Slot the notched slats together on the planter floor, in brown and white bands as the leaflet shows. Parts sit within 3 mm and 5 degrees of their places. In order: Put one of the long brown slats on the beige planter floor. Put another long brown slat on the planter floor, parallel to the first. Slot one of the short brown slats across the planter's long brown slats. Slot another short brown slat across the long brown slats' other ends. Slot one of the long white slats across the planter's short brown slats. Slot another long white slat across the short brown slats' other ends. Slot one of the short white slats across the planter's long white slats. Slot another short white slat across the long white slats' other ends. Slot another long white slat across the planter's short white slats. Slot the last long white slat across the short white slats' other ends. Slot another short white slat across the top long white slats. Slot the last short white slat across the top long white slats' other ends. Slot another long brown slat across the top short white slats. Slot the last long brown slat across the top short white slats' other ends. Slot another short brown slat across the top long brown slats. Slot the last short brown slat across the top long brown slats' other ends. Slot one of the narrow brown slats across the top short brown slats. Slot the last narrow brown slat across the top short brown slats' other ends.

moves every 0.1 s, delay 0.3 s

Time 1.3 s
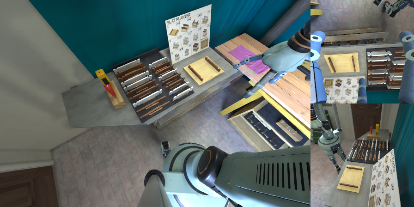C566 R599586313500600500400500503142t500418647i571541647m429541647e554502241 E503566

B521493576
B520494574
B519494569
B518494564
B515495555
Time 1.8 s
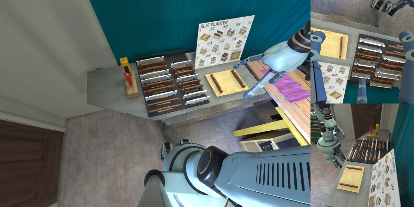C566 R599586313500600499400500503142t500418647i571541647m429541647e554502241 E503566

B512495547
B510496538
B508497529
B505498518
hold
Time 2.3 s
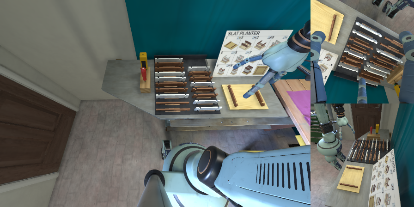C566 R599586313500600499400500503142t500418647i571541647m429541647e554502241 E503566

hold
hold
hold
hold
E498499
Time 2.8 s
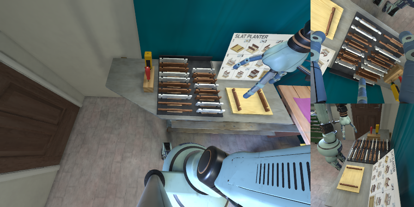C566 R599586313500600500400500503142t500418647i571541647m429541647e554502241 E503566

E482491
E452477
E419461
E394449
E387445
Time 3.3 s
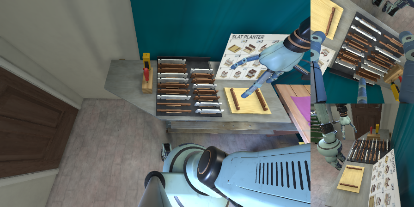C564 R593586319500600500400500496142t500418647i571541647m429541647e554503244 E499564

E397451
E426465
hold
hold
hold
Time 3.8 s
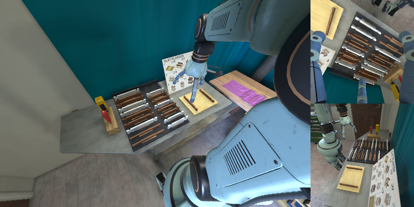C549 R535591350500600500417500444142t500418647i571541647m429541647e540508265 E467549

hold
hold
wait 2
R494502499500503500500t500512500i490494500m510494500
R486506497500507500500
R477512495500513500500t500510499i491495499m509495499
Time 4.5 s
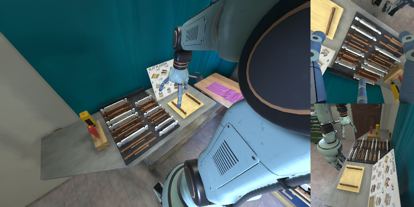C547 R527592351500600500420500440142t500418647i571541647m429541647e538509267 E464547

R470517494500517500500t500507499i491495499m509495499
R467519494500518501500t500506500i490495500m510495500
R467521494500519501500t500506500i490494500m510494500
R468521494500519501500t500506500i489494500m511494500
R468521494500519501500t500507500i490494500m510494500
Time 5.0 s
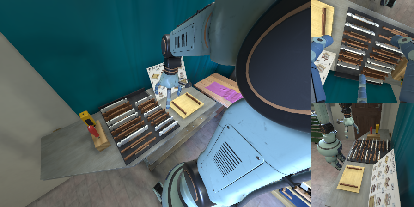C547 R514599348501600500408501461112t500434646i555532647m445532647e538509269 E464547

R467521493500519501500t500508500i490494500m510494500
R467521494500519501500t500508500i490494500m510494500
R467522494500519501500t500509500i490494500m510494500
R468522494500519501500t500509500i490494500m510494500
R469522494500519501500t500511500i490494500m510494500
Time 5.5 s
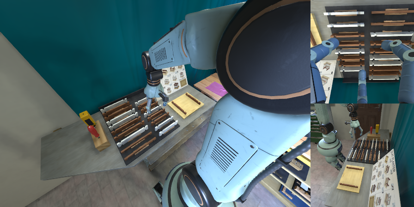C547 R496611344501600500400501497081t500445647i540523647m460523647e534510276 E464547

R469522494500518501500t500512500i489494500m511494500
R468523494500519501500t500512500i490495500m510495500
R468523494500519501500t500512500i495497500m505497500
R468523494500519501500t500512500i497498500m503498500
R469524494500519501500t500503499i495497498m505497498
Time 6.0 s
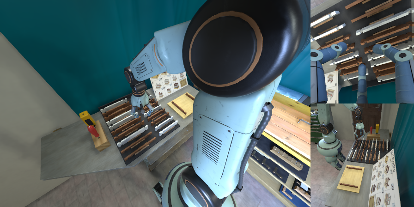C547 R478624341500600500405500532047t500462647i524514647m476514647e526513284 E464547

R470525495500519501500t500511496i482490492m517490492
R470525495500519501500t500504499i496497498m504497498
R471526495500519501500t500512497i490494495m510494495
R475526495500518501500t500497501i506504503m494503503
R484523497500514501500t500497502i509505504m491505504
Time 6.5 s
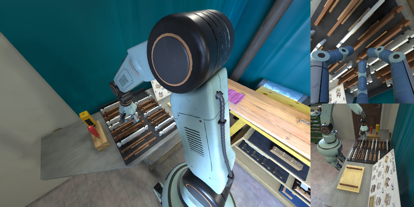C547 R461637337500600500423500564017t500477644i511507642m488507642e513520292 E464547

R493516499501509501500
R498509500
hold
R501500500500500500500
hold
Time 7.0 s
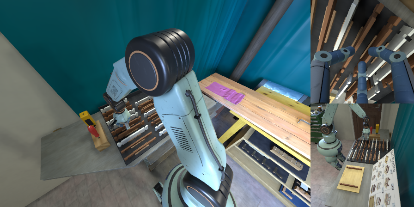C547 R453648335500600501440499580031t500476646i520511646m480512646e504525296 E464547

R500501500
R500506498
R500513496499500500500
R500524496
R500532497499499499500t500504500i496498500m504498500
R500529499
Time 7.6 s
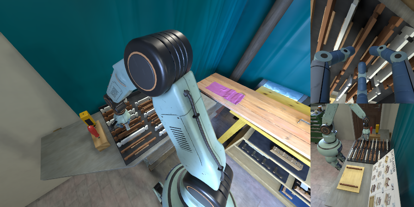C547 R453651334500600500440500580032t500475646i521512646m479512646e503526297 E464547

R500518500t500501500i499500500m501500500
R500509500t500506497i491495496m508495496
Rt500500501i499500500m501500500
Rt500505498i493496497m507496497
Rt500501502i500500502m500500502
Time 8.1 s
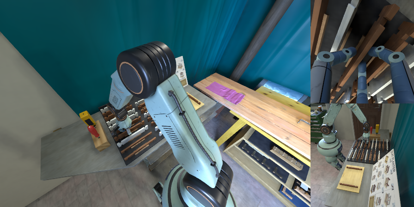C547 R454663334501600499439501579024t500479646i517510646m483510646e497532302 E464547

Rt500503501i499499502m501499502
Rt500502501i499499502m501500502
Rt500505500i497498500m503498500
Rt500505500i496498500m504497500
Rt500506497i492495496m508495496
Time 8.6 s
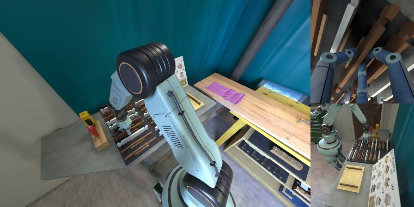C547 R453663334501600499439501579016t500484647i513508647m486508647e497532302 E464547

Rt500516490i479487485m520488485
Rt500524484i473483477m527483477
Rt500521487i479486482m520486483
Rt500523486i478484481m522485482
Rt500524485i477483479m523484480
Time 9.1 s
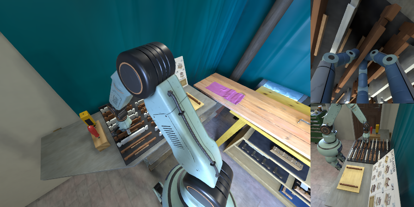C547 R454663334501600499439501579004t500486646i505506644m494506643e497532302 E464547

Ri476483478m524484479
hold
R500499500i476483479
R500493500m523484480
R500486500
R500477499
R502470501
R509469511
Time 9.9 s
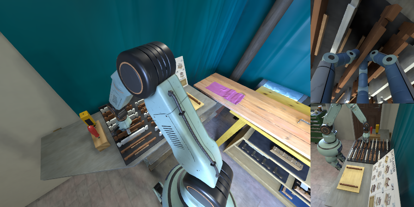C547 R453661334500600499439501579003t500487645i505506644m495506643e499530301 E464547

R518473522
R527479531i477484479
R532484537
R536488540
R538491539501500500500
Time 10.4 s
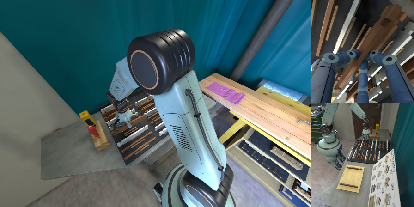C547 R459646340500600499439501579003t500487645i505506644m495506643e508524298 E464547

R539493538
R541494537
R541495537
R541496535
R543497535
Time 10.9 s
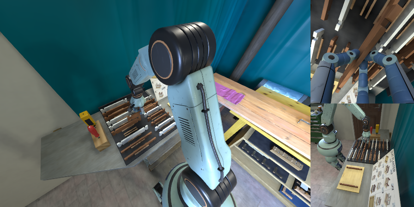C547 R479640362500600499439500579003t500487645i505506644m495506643e517524305 E464547

R543498535
R544499534
R544499532501501500500
R544500531
R545501530
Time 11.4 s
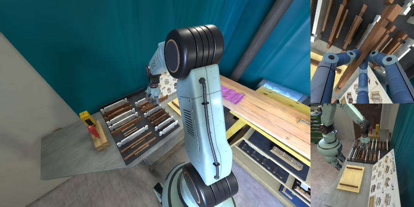C547 R502638382500600499439500579003t500487645i505506644m495506643e525527314 E464547

R546502529
R547502529
R548503528
R548505526
R546507524
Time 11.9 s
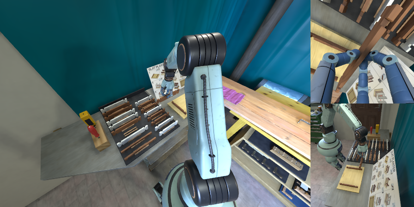C547 R527639399499600500440500580003t500487645i505506644m495506643e535534325 E464547

R541509520
R528509513
R517509507
R507505503
hold
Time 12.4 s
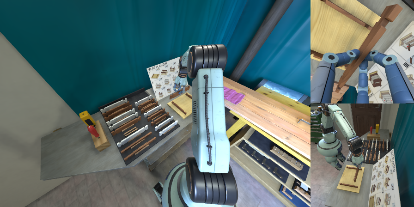C547 R551643413499600500440500580003t500487645i505506644m495506643e545543334 E464547

hold
hold
R499504500
R499510501500499499500
R499518501499499497500
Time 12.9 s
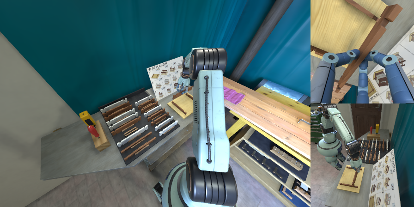C547 R554644414499600500440500580003t500487645i505506644m495506643e546544335 E464547

R499522501499499497500
R499519501
R500512501
R500507500
hold
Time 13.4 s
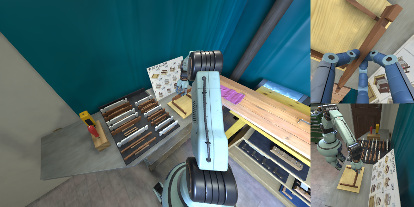C547 R554653414503600499438503579003t500487645i505506644m495506643e545549338 E464547

hold
hold
hold
R500501500499500499500
R500503500
R500504500
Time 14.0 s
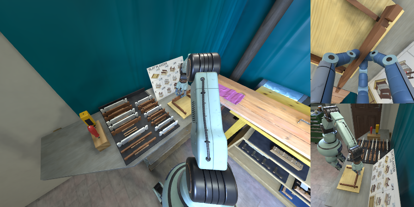C547 R554655414503600499439502579003t500487645i505506644m495506643e545550339 E464547

R500504500
R500505500
R500505500
R500505500
R500505500
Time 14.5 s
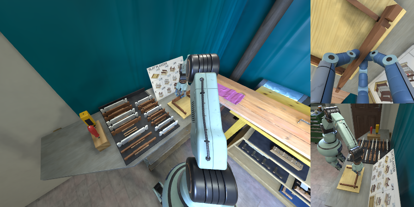C547 R554657414503600498439504579003t500487645i505506644m495506643e545551340 E464547

R500505500
R500505500
R500505500
R500505500
R500505500
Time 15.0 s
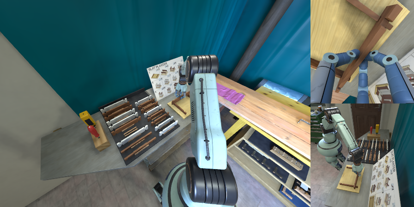C547 R554660414503600498439504579003t500487645i505506644m495506643e545552341 E464547

hold
R500501500
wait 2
Rt500512494i487491491m513491491
Rt500499500i499500500m501500500
Rt500498500i502501500m498501500
Rt500496500i503502500m497502500
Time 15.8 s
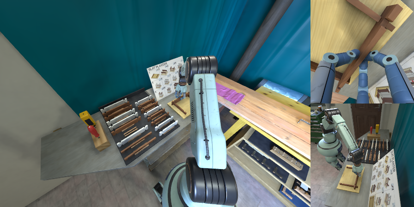C547 R554662414504600498439503579003t500487646i505506644m495506643e545553341 E464547

Ri503501499m497501499
Rm498501500
Rt500501500
hold
Rt500501500
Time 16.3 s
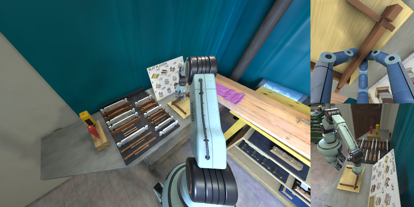C547 R554662414504600498439504579012t500482646i509508643m491508643e545553341 E464547

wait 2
R500493500t500494501i508504502m493503502
R500485500i510504502m491504502
R500473499t500494500i509503502m491503502
R499465499t500497500i506501502m494502502
R492466498
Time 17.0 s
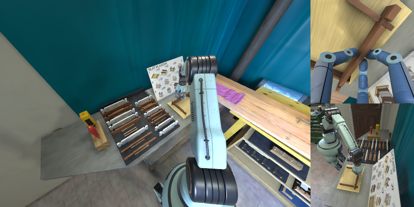C547 R554659414504600498439503579022t500479647i515511645m486510645e545552340 E464547

R482473496500500501500
R467481493m499500500
R455487490m499500500
R449491488
R448494488
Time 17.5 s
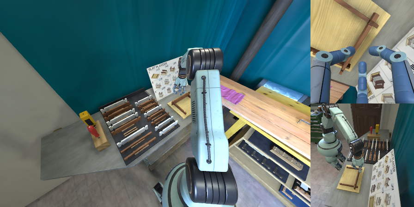C547 R546643412503600499438502579031t500476647i520512647m480512647e541543334 E464547

R449496489
R448498489
R449499489500501501500
R449500489
R449501488
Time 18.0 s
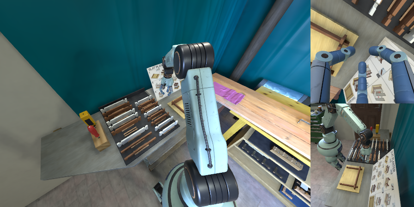C547 R517640406503600499439503579032t500476647i520512647m479512647e528539328 E464547

R448502488
R448503489500500501500
R449503489
R448503489
R449504489
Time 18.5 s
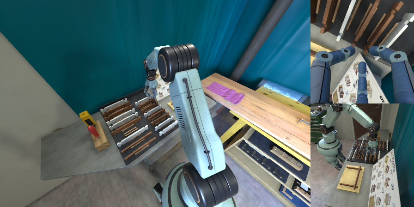C547 R489641399503600499439502579032t500476647i520512647m479512647e516540326 E464547

R449505489500500501500
R448505489
R449505489
R449506488500500501500
R449507489
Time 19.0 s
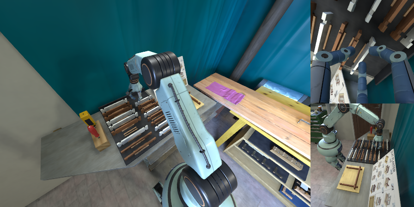C547 R460643392502600499439502579032t500476647i520512647m479512647e503547324 E464547

R448508489
R448510489500500502500
R450511490
R457512491501500501500
R467513493
